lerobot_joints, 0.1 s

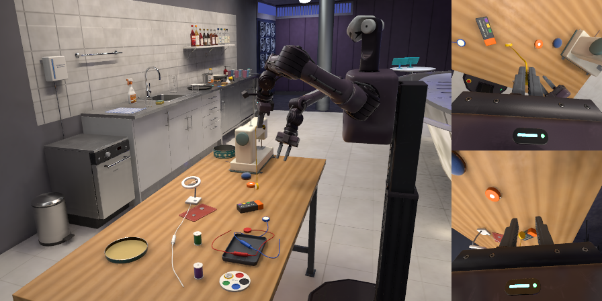R joints 79 66 -98 122 -49 -9 54, 426 -150 958, 23 40 -89, -97 12 -20, 30. L joints 126 31 -108 108 -66 19 16, 485 44 1169, 22 -21 -95, 38 -88 28, 5. Torso joints 805. Base. Camera 63 1572 1531, 34 -89 -29, -94 -35 -3
{"right_j1.pos": 79.3, "right_j2.pos": 66.0, "right_j3.pos": -98.3, "right_j4.pos": 121.9, "right_j5.pos": -49.3, "right_j6.pos": -9.3, "right_j7.pos": 53.7, "right_grip.pos": 27, "left_j1.pos": 125.5, "left_j2.pos": 31.2, "left_j3.pos": -107.8, "left_j4.pos": 108.4, "left_j5.pos": -65.9, "left_j6.pos": 19.0, "left_j7.pos": 15.7, "left_grip.pos": 5, "t1.pos": 804.6, "forward.pos": 0.0, "left.pos": 0.0, "turn_left.pos": 0.0}

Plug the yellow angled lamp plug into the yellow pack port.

{"right_j1.pos": 79.4, "right_j2.pos": 65.1, "right_j3.pos": -98.3, "right_j4.pos": 121.1, "right_j5.pos": -49.5, "right_j6.pos": -9.1, "right_j7.pos": 53.9, "right_grip.pos": 27, "left_j1.pos": 125.2, "left_j2.pos": 31.2, "left_j3.pos": -108.2, "left_j4.pos": 107.6, "left_j5.pos": -65.7, "left_j6.pos": 19.2, "left_j7.pos": 14.9, "left_grip.pos": 0, "t1.pos": 804.6, "forward.pos": 27.5, "left.pos": 10.5, "turn_left.pos": 0.0}
